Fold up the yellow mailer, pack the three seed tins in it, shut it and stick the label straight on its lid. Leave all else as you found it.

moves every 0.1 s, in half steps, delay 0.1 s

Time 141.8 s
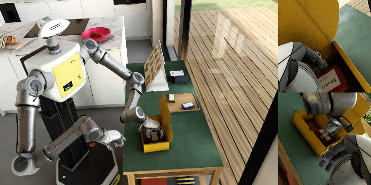C538 R457743447500600500586500551035t514525634i525576636m506576635r489543571e357720407 L514772484500600501401500487044t514480634i526420635m508420635r489454560e484721570

L499534503t503467491
L499522503t501483497i499508499m499508498
L499508503t500499500i500501500m500501500
L499500503t500501500i500499500m500499500
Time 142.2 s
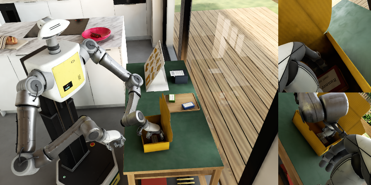C538 R457743447500600500586500551035t514525634i525576636m506576635r489543571e357720407 L514779484500600500401500487045t513481634i526420636m507419635r489454560e482724570

hold
Li500499500m500499500
Lt500500499i500499500m500499500
Lt499504500i500495500m500495500r500500501
Lt499508500i500492500m500492500r500502505
Lt499505500i499494500m500494500r500501506
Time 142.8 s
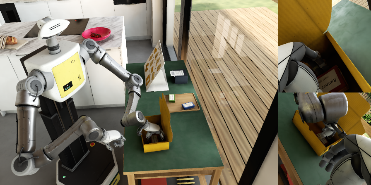C538 R457743447500600500586500551035t514525634i525576636m506576635r489543571e357720407 L514779484500600500401500487054t513485634i526415636m508414636r489454561e482724570

Lt500501500i499498500m499498500r500501506
Lr500501506
hold
L499474503r500501503
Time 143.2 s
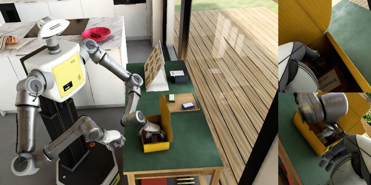C538 R457743447500600500586500551035t514525634i525576636m506576635r489543571e357720407 L514779484500600500401500487061t512488634i526411636m507411636r489456569e482724570

L499432503e521474497
L497402506e529464502
L496394514e528464505
L494414540501502502500t500502500i500497500m500498500
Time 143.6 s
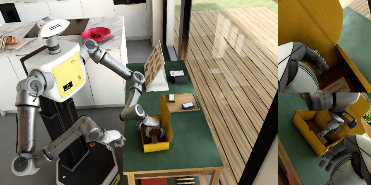C538 R457743447500600500586500551035t514525634i525576636m506576635r489543571e357720407 L514764485500600500401500487060t512488634i526411636m507411636r489457571e485720571

L489448572501504502500
L486478599500504500500i500498500
L485492609500506500500e504504603
L483498610503506501500e501498605
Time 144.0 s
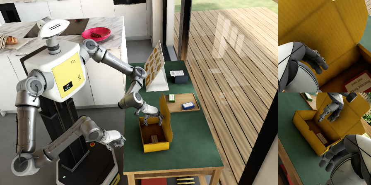C538 R457743447500600500586500551035t514525634i525576636m506576635r489543571e357720407 L512755500501600499401501490064t512489634i526409636m507409636r489457571e489719583

L482500608503506501500e494496606
L482500608501504502500e488494607
L484500607501504502500e483490610
L485500609501506502500e478480610
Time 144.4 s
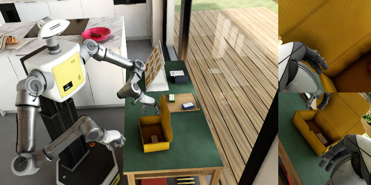C538 R457743447500600500586500551035t514525634i525576636m506576635r489543571e357720407 L508754523501600499400501494064t512489634i526409636m507409636r489457571e487718607

L483500610503506501500e475472612
L485498609503506501500e470464612
L490500606501504502500e464456613
L508502601500504500500e463442607
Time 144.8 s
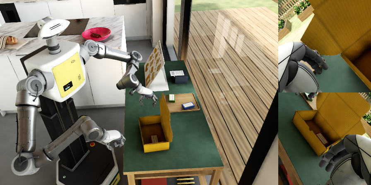C538 R457743447500600500586500551035t514525634i525576636m506576635r489543571e357720407 L505754546500600500400500499064t512489634i526409636m507409636r489457571e482712631

L535504593500506500500
L559508582501506502500
L573510574500504500500
L579508568499504498500
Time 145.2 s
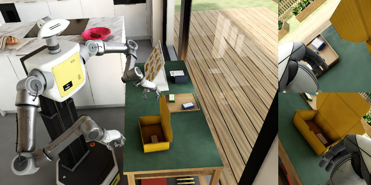C538 R457743447500600500586500551035t514525634i525576636m506576635r489543571e357720407 L514756565499600500400499503064t512489634i526409636m507409636r489457571e474699652

L581506567499504498500e489444534
L581508567500504500500
L581508567499506498500
L581508567499506498500
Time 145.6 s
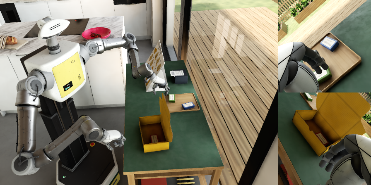C538 R457743447500600500586500551035t514525634i525576636m506576635r489543571e357720407 L530758578499600500400499506064t512489634i526409636m507409636r489457571e471687660

L581506567499504498500
L574508564499502498500
L565508556501504497500
L546504538
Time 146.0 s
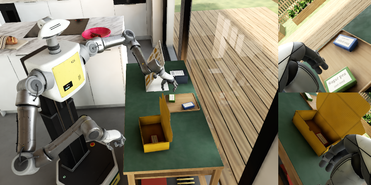C538 R457743447500600500586500551035t514525634i525576636m506576635r489543571e357720407 L549761594499600500400499510064t512489634i526409636m507409636r489457571e470682663

L521500518
Le506500494
hold
hold
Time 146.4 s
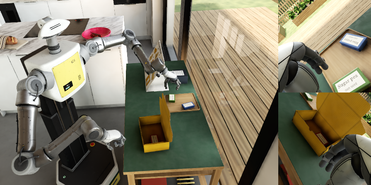C538 R457743447500600500586500551035t514525634i525576636m506576635r489543571e357720407 L553761597500600500401500511064t512489634i526409636m507409636r489457571e470681662

hold
hold
L497526479
L499552462
L499562462
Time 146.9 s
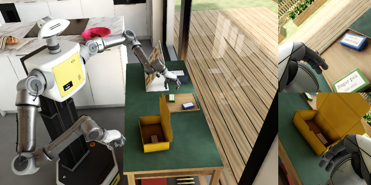C538 R457743447500600500586500551035t514525634i525576636m506576635r489543571e357720407 L553763596500600500401500511064t512489634i526409636m507409636r489457571e471683661

L500556475t500498500i500501500m500502500
L496548489t501495500i500505500m500505500
L495536496t501492500i500508500m500509500
L496520500t502490500i500510500m500510500
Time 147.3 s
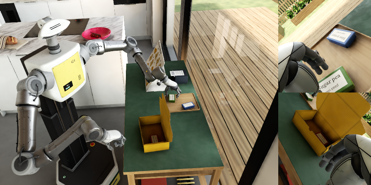C538 R457743447500600500586500551035t514525634i525576636m506576635r489543571e357720407 L554776590500600500401500511060t512487634i526410636m507411636r489457571e472695656

Lt502490500i500510500m500505500
Lt500502500i500505500m500499500
Lt501488498i499507499m500508498r500500499
Lt502471493i498514497m500515496r500500497
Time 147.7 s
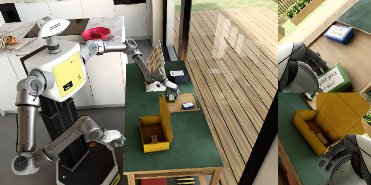C538 R457743447500600500586500551035t514525634i525576636m506576635r489543571e357720407 L553779590500600500401500511047t513482634i526419636m507417636r489457571e472697655

Lt504459487i498519495m499520493
Lt504460487i498519495r500500497
Lt504458486i498521494m499521493r500500497
Lt504459486r500500497
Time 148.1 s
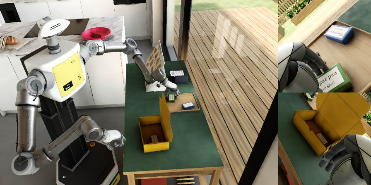C538 R457743447500600500586500551035t514525634i525576636m506576635r489543571e357720407 L553779590500600500401500511044t514480634i525420636m506420635r489457568e472697655

Lt504460486r500499497
Lt504462488i498520496m500519494r500499497
Lt503464489i499518496m500518494r500499497
L497490499t503467491i499517496m500517495r500499497
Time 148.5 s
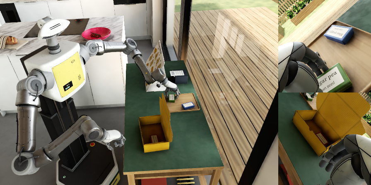C538 R457743447500600500586500551035t514525634i525576636m506576635r489543571e357720407 L553779590500600500401500511044t514480634i525420635m506420635r489456564e472697655

L499454498t502470492i499516497m500516496
L496416497500498500500t502471493i498515497m499515496r500499499e510442515
L476408486500496500500t502473493i498514497m499514496r500498499e509438516
L451422470500496500500t502474494i498513497
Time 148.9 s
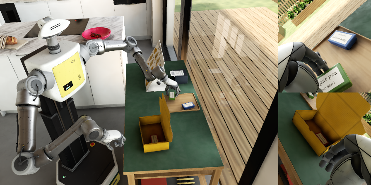C538 R457743447500600500586500551035t514525634i525576636m506576635r489543571e357720407 L554773590500600500401500510044t514480634i526420636m507419636r489455561e473691657

L429448454501496502500t502474494
L417474445501496502500t502470492i499515496m500515495
L413486441499494503500t503468491i499516496m500516494
L410488440498494501500t503466490i498517496m499517494
